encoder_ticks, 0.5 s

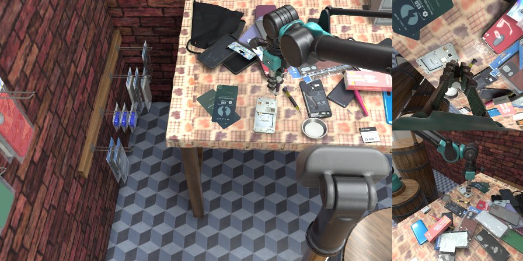R joints -80 34 123 0 92 168, 335 625 79, 0 -4 -100, 100 3 0, 13. Camera -354 90 1116, 32 46 -83, 76 -65 -7
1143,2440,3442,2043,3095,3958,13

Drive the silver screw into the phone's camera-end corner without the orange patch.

1143,2435,3437,2043,3094,3905,0
